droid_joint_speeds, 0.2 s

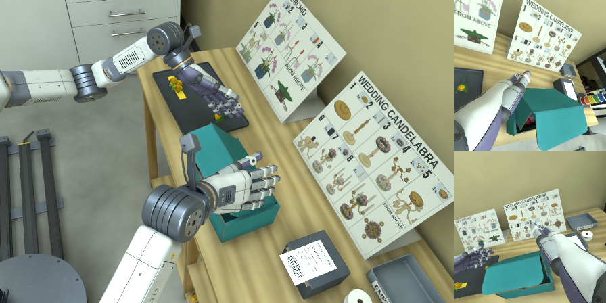R joints 87 37 -63 95 77 -58 82, 634 -24 1111, 1 80 -61, 100 -6 -6, 30, tips 56 104 75, 27 143 97, 4 153 102, -18 144 98, -40 123 85. L joints 54 37 -17 94 71 -84 78, 635 193 1037, 3 -89 -46, -87 -24 42, 30, tips 55 -104 74, 26 -143 97, 4 -153 102, -18 -145 98, -40 -122 86. Torso joints 594. Base. Camera 513 -462 1718, 17 61 -77, 98 -13 11

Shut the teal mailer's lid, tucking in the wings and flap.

[0.24, -0.25, -0.18, -0.06, -0.19, -0.31, -0.24, 0.69, 0.000, 0.000, 0.000, 0.000, 0.000, 0.000, 0.000, 0.000, 0.000, 0.000, 0.000, 0.000, 0.000, 0.000, 0.000, 0.49, -0.16, -0.33, -0.69, 0.19, -0.46, -0.68, 0.69, 0.000, 0.000, 0.000, 0.000, 0.000, 0.000, 0.000, 0.000, 0.000, 0.000, -0.002, -0.004, 0.001, 0.007, 0.007, 0.000, 0.000, 0.000, 0.00]
